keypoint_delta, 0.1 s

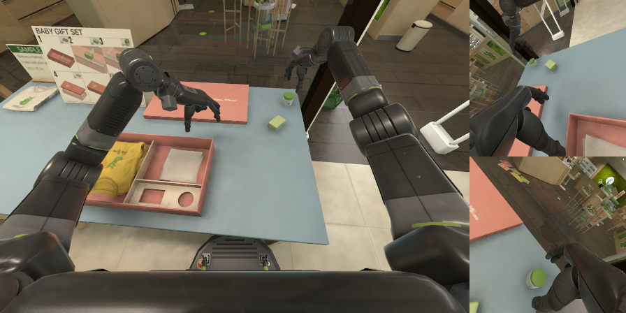R 248 396 626, 0 100 0, -26 0 97, 77, tips 15 1 124, 24 93 125, 6 93 125, -10 40 66, -21 39 60. L -107 380 379, -1 100 -1, -85 -1 -53, 93, tips 15 8 124, 24 -101 125, 6 -101 125, -10 -40 66, -22 -39 60. Base. Head 0 52. Camera 516, 0 84 54, 100 0 0

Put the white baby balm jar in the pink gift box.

R503512510500501495503500505t500500500i500500500m500500500r500500500l500500500 L533500507507501502495499503t500500500i500501501m500500500l500500500 B500500500
